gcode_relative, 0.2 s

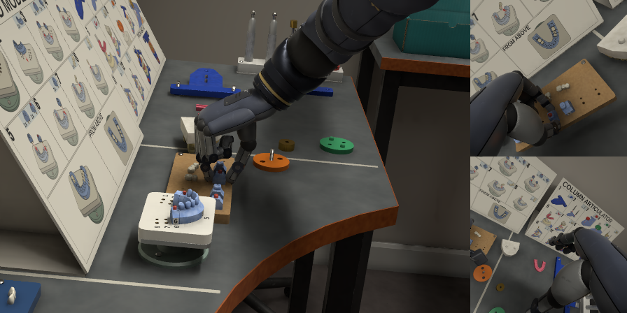R 438 49 311, 0 0 -100, 100 0 0, 96, tips 15 -12 123, 21 106 124, 4 106 125, -13 107 122, -28 104 102. L 518 245 29, 3 0 -100, -99 -15 -3, 6, tips 15 -30 124, 16 -59 126, 7 -44 66, -9 -41 59, -21 -40 53. Camera 361 1225 472, 13 -91 -39, -98 -17 9

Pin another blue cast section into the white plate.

T2 G91 G1 X0.2 Y0.1 Z4.6 A0.0 B0.0 C0.0 S0.0
T2 M100 (middle) 0.0 -1.1 -1.4
T2 M100 (ring) -0.9 -0.7 -0.8
T2 M100 (little) -0.2 -1.0 -0.6
